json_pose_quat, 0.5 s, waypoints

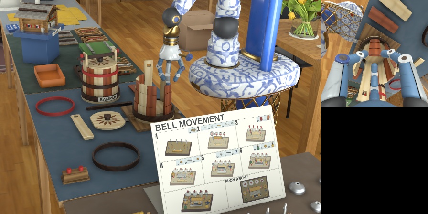R 388 69 195, 0 0 -100, 98 -18 0, 35, tips 0 -25 146, 22 13 147, -22 13 146. Base. Camera 1338 1449 899, -50 -75 -44, -84 53 4
{"arm": {"position": [0.388, 0.069, 0.195], "rotation": [0.003, -0.769, -0.640, 0.001], "gripper": 0.035, "thumb": [0.000, -0.025, 0.146], "index": [0.022, 0.013, 0.147], "middle": [-0.022, 0.013, 0.146]}, "base": [0.000, 0.000, 0.000]}

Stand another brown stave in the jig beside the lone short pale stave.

{"arm": {"position": [0.389, 0.070, 0.166], "rotation": [0.000, -0.780, -0.626, 0.007], "thumb": [0.000, -0.026, 0.147], "index": [0.023, 0.013, 0.147]}}
